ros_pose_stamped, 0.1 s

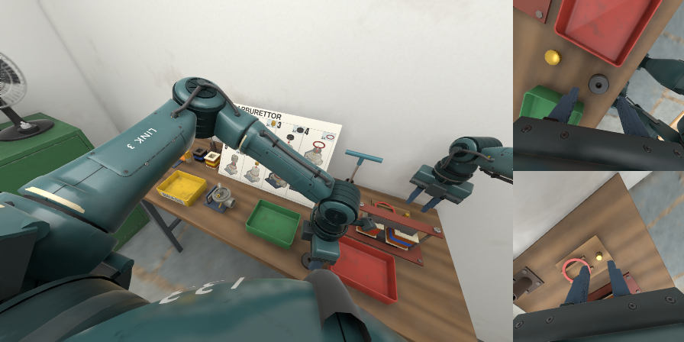R 585 -342 83, 0 -1 -100, -49 -87 1, 30. L 331 -49 71, 0 0 -100, -99 -13 0, 64. Base. Camera 108 28 526, 69 25 -68, 33 -94 0
right_pose: {position: {x: 0.5852, y: -0.3422, z: 0.0833}, orientation: {x: 0.967, y: -0.256, z: 0.002, w: 0.004}}
right_gripper: {position: 0.0304}
left_pose: {position: {x: 0.3314, y: -0.0492, z: 0.0713}, orientation: {x: 0.751, y: -0.661, z: 0.001, w: 0.001}}
left_gripper: {position: 0.0638}
base: {forward: 0.0000, left: 0.0000, turn_left: 0.000}

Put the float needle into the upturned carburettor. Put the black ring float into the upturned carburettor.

right_pose: {position: {x: 0.5846, y: -0.3419, z: 0.0783}, orientation: {x: 0.967, y: -0.256, z: 0.002, w: 0.003}}
left_pose: {position: {x: 0.3314, y: -0.0496, z: 0.0648}, orientation: {x: 0.751, y: -0.660, z: 0.001, w: 0.002}}
base: {forward: 0.0000, left: -0.0001, turn_left: 0.000}
